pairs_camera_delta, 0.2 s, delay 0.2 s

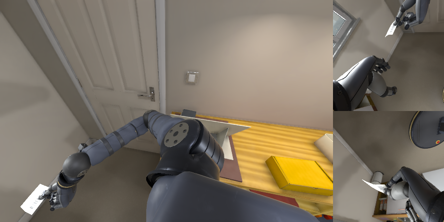R -441 315 418, -93 36 -10, 25 78 57, 0, tips 15 39 124, 17 49 125, 6 44 65, -10 42 58, -22 41 52. L -407 463 271, -1 82 58, 76 38 -53, 58, tips 15 -10 124, 21 -83 125, 4 -83 125, -13 -83 122, -28 -86 109. Base. Head -72 40. Camera 1552, 0 -77 -64

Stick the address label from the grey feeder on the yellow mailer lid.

R: position x=+1 y=+0 z=-1 grip=+1 thumb thumb_x=+1 thumb_y=+9 thumb_z=-3 index index_x=+1 index_y=-5 index_z=-2 middle middle_x=+0 middle_y=+0 middle_z=+0 ring ring_x=+0 ring_y=+0 ring_z=+0 little little_x=+0 little_y=+0 little_z=+0 | L: position x=+1 y=+0 z=+0 grip=+1 thumb thumb_x=+0 thumb_y=+0 thumb_z=+0 index index_x=+0 index_y=+0 index_z=+0 middle middle_x=+0 middle_y=+0 middle_z=+0 ring ring_x=+0 ring_y=+0 ring_z=+0 little little_x=+0 little_y=+0 little_z=+0 | base forward=-126 left=+1 turn_left=-0.5
